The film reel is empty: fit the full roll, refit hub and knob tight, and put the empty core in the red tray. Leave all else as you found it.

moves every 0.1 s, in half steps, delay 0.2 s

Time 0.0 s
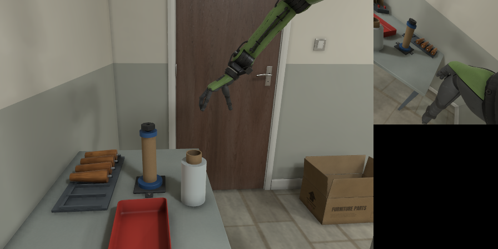C517 R532565511500600500401500488096t515488623i521606624m504606625r487607622e600461506

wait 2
Ri501500500r500489501
Ri502500500m501500500r500458494
Rm502500500r502437467
Rm502500500r503451448
Ri501500500r502480459
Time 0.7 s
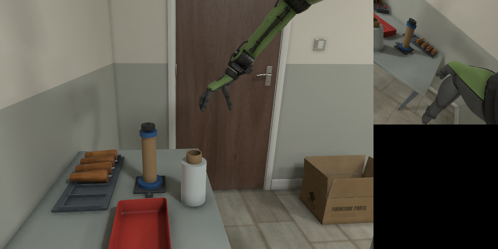C517 R532565511500600500401500488096t515488623i523605624m505606625r488560612e600461506

Rr501497481
Rr500499493
Rt500501500i500499500m500499500r500501495
R493498490500502504500t500509501i500488501m500491500
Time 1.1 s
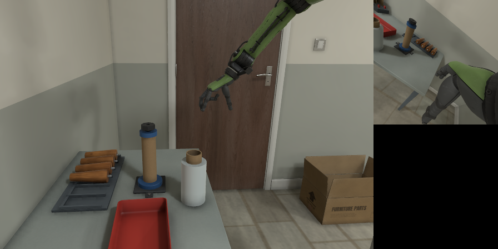C517 R532565511500600500401500488096t515488623i524605624m506606625r490539570e600461506

R481498476500506513500t500511501i500485501m500488500
R469496457500512522500t500514501i500487500m500488500
R456494441501516529500t500511500i500496500m500488500
R450490433500520531500t500505500i500496500m500495500
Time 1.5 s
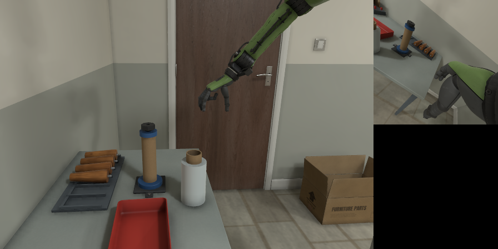C517 R528565507491600500401491492078t515500624i524590625m506594625r490540566e605466506

R447490428499524530500t500504500m500496500
R444488425498528526500t500506500i500496500m500499500r500500499
R441488425494530523500t500501500i500499500r500499500
R438488422491532518500t500504500i500497500m500497500r500500499
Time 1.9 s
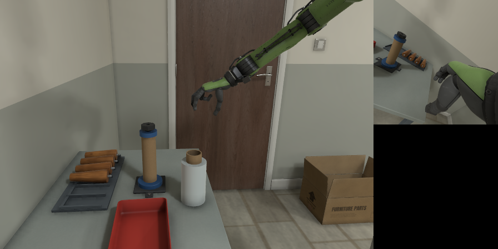C517 R516562492471596503405471510064t515508624i524586625m506588625r490541566e615486501

R431488418488534513500t500498500i500501500m500499500r500500501
R428488416487532505500i500501500
R426488417483528497500t500498500
R427486418481524494500
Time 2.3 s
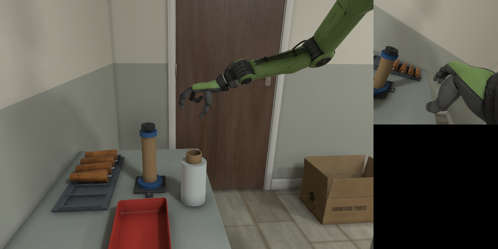C517 R502560475464593504413464534063t515508624i524586625m506586625r490540566e612514482

R428486420479520490500r500500499
R428486420478518487500
R428486420477514482500
R432486425478510484500
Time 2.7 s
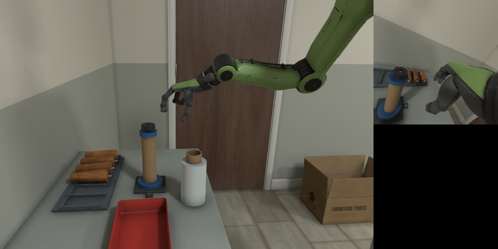C517 R486557457470595495418477553064t515508624i524586625m506586625r490540566e594528459

R438486431479508486500
R450488442484506486500
R463488454487504488500
R477492469492502493500
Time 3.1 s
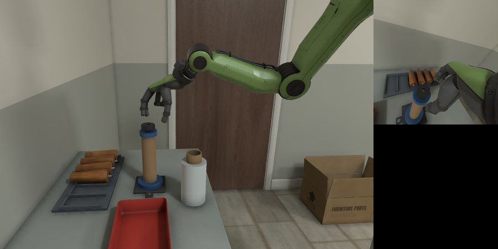C517 R473554442481597482420495560064t515507624i524586625m506586625r490540566e575527444

hold
hold
hold
hold
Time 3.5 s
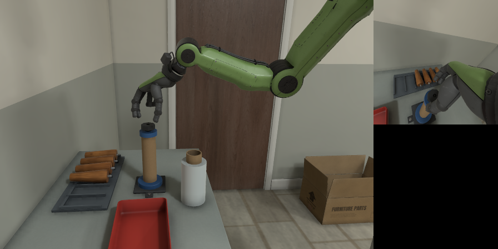C517 R471553438484596479420500560064t515507624i524586625m506586625r490540566e570525440

R505508504
R508514507500502500500
R508510507
hold
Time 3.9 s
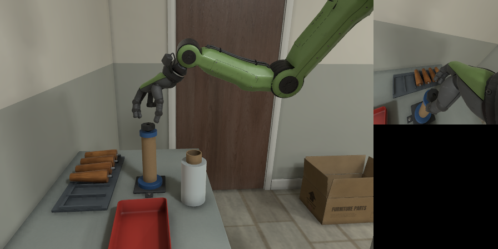C517 R472555439484596479421500561064t515507624i524586625m506586625r490540566e571526441

hold
hold
R497510499t500505500i500495500m500495500
R498520501
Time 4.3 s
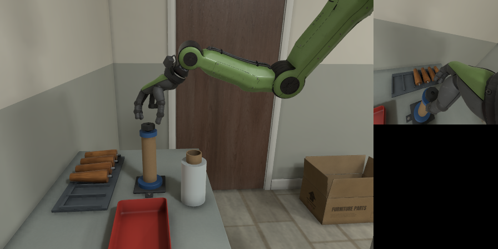C517 R472555439484596479421500561064t515507624i524586625m506586625r490540566e572526441

R500526500t500505500i500495500m500495500
R500524500t500504500i500495500m500495500
R499518498500498500500t500504500i500495500m500495500
R499512498t500504500i500495500m500495500
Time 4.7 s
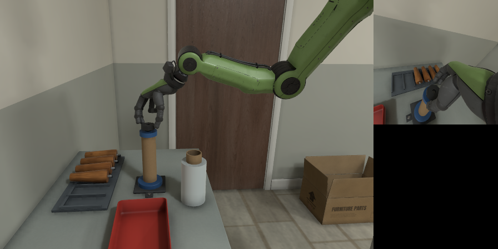C517 R472560439484596479421500561052t515513624i524580625m506580625r490540566e573526441

R500506500t500504500i500495500m500495500
Rt500504500i500495500m500495500
Rt500504500i500495500m500499500
Rt500504500i500495500
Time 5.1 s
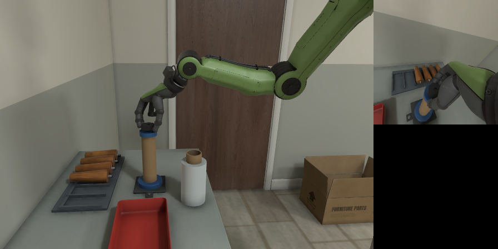C517 R472561439484596479420500560041t515518624i524573625m506575626r490540566e573526440

Rt500504500i500499500
Rt500504499i500497499m500497499
Rt501514497i499492498m500492498r500500498
Rt502524493i498486496m500487496r500500497
Rt502522494i498487497r500500497
Rm500487496r500500497
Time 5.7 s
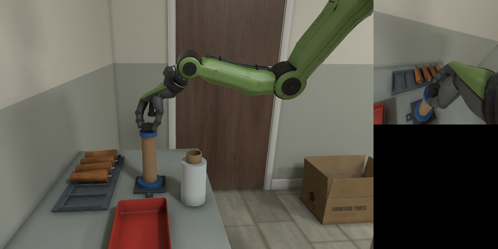C517 R472561439484596479420500560035t515522624i524570625m506574625r490540564e573526440

R500500500500498500500r500500497
R499498498507490496500t501522494r500500497
R498498496515480490500r500501497
R497498495520472487500t501524494i499487497r500501497
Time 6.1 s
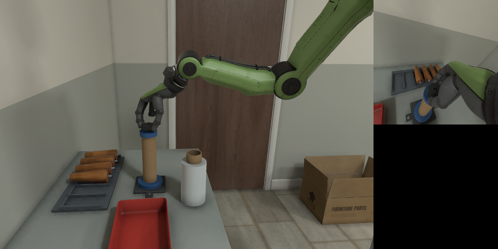C517 R472561439485597480418499558035t516522624i524570625m506573625r490540560e572526440

R497498495520470487500t500527492i499485496m499488496
R497498495520470490500t499530490i499484496m499488496r500501498
R498498492520470492500t497532489i498483495m500487495
R498498492520468492500t495532489m501488496r500501499
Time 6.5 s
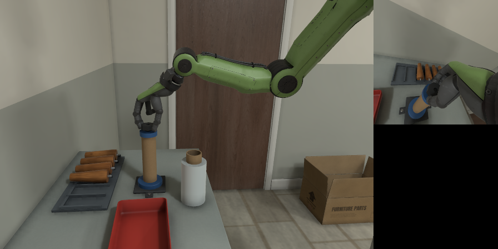C517 R471561439497600493408500540033t521522624i524570625m505570625r490542557e569525439

R498500492520468494500t493531489i498482495r500501499
R498500492521468496500
R501500493521468496500
R499500494519470497500t493531489
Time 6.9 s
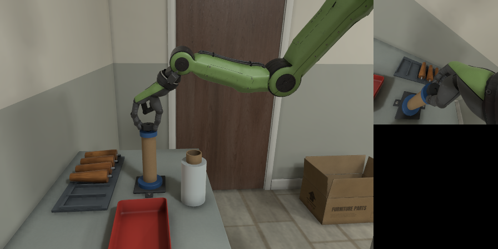C517 R471561439501600508402499519033t521523624i523570625m506570625r490543556e568524437

R500502496519470497500
R501500497515476499500
R500500500511484499500i498485496m499486494
hold
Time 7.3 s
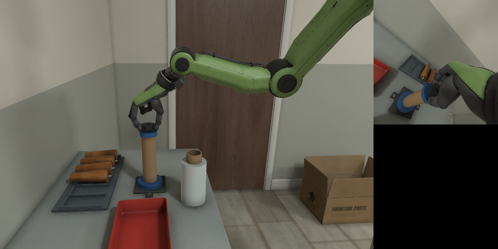C517 R471561438500598520400500498033t514522624i524569625m507572626r490543555e568525436

R499500503
hold
hold
R514498466500488500500t500516496i499493498m500492497
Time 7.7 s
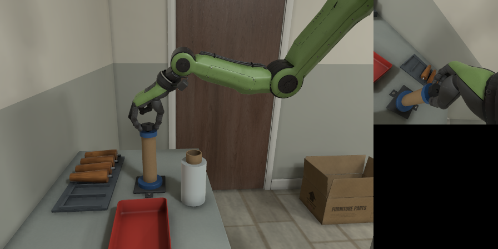C517 R472561438499597522400500495033t513522624i524569625m506572626r490543555e568525436

R517498437500480500500t501500500i500500501m500499500
R477496456500486500500t504497501i500502501m500499500
R434494502502500499500t502490501i501508501m500503500r500500501
R447496545497518499500t501490500i500509500m500507500r500498505
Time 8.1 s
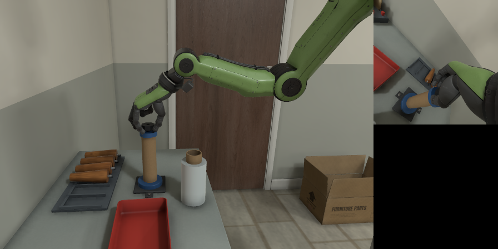C517 R471561431496597523401500486030t513525624i524568625m506571626r490543555e568525431

R489502571491532500500t500495500r500497506
R518504587491538500500t492499500r500498507
R531506587491538500500t487500501r500499505
R560508557488534504500t481504501i500501500r500500504
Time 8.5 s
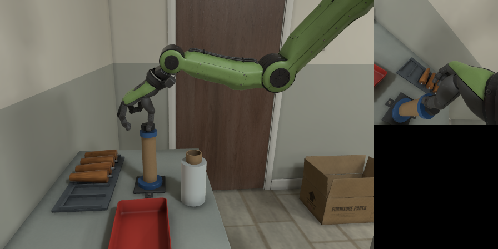C517 R466560439501598517400500505052t537510623i524576625m506578626r490540562e562521436

R579506505482530505500t487511500
R556502456479522504500t495504500
R510496427480510506500t498502500
R480498413487492505500t502500500
